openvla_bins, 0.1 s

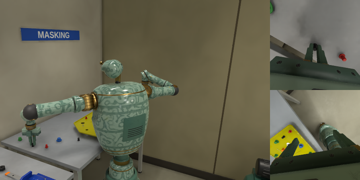R 88 64 1909, -2 97 25, 73 19 -66, 110. L -729 381 1465, -3 97 26, 100 3 2, 13. Base. Camera 794, 3 -97 -26

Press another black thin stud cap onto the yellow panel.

128 128 128 128 128 128 255 128 128 128 128 128 128 0 128 128 128
